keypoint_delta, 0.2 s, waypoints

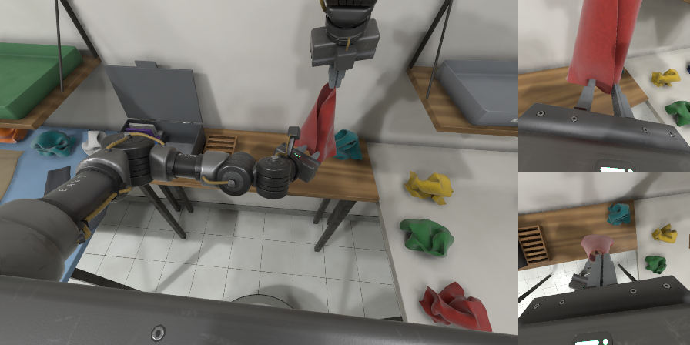R 170 290 458, 17 95 26, 99 -17 -4, 2. L 146 490 419, 55 44 71, 79 0 -61, 31. Base. Head 6 54. Camera 681, 0 81 58, 100 0 0

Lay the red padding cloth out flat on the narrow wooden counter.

R500500500504499500496501500 L502501501484500513516500488 B500500500
